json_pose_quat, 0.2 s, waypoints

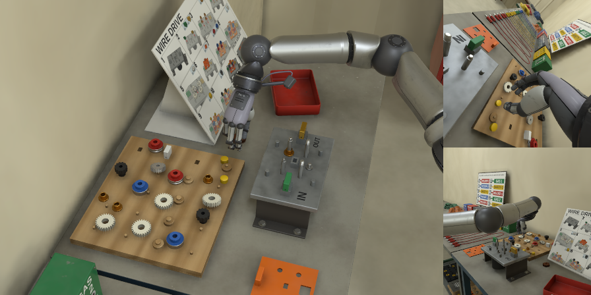R 476 -362 142, 0 2 -100, 53 85 2, 27, tips 12 20 105, 19 59 105, 5 59 105, -8 34 55. Base. Camera 612 607 1075, -7 -71 -70, -100 9 1
{"arm": {"position": [0.476, -0.362, 0.142], "rotation": [0.001, -0.274, -0.962, -0.009], "gripper": 0.027, "thumb": [0.012, 0.020, 0.105], "index": [0.019, 0.059, 0.105], "middle": [0.005, 0.059, 0.105], "ring": [-0.008, 0.034, 0.055]}, "base": [0.000, 0.000, 0.000]}

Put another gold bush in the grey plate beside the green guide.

{"arm": {"position": [0.528, -0.359, 0.106], "rotation": [0.000, -0.278, -0.961, 0.000], "ring": [-0.008, 0.034, 0.056]}}
